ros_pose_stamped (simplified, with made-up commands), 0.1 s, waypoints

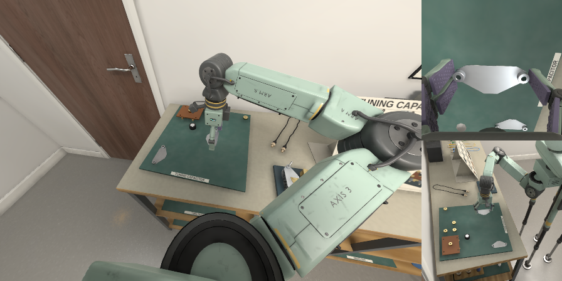R 606 53 104, 1 0 -100, -100 4 -1, 96. Base. Camera 234 12 495, 67 10 -74, 15 -99 0
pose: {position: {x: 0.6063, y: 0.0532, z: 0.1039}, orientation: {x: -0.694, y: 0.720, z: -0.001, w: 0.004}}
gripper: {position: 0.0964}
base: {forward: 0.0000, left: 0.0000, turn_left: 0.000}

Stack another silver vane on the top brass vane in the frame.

pose: {position: {x: 0.5804, y: -0.0347, z: 0.1144}, orientation: {x: -0.687, y: 0.726, z: 0.000, w: 0.000}}
gripper: {position: 0.0878}
base: {forward: -0.0004, left: -0.0004, turn_left: 0.000}
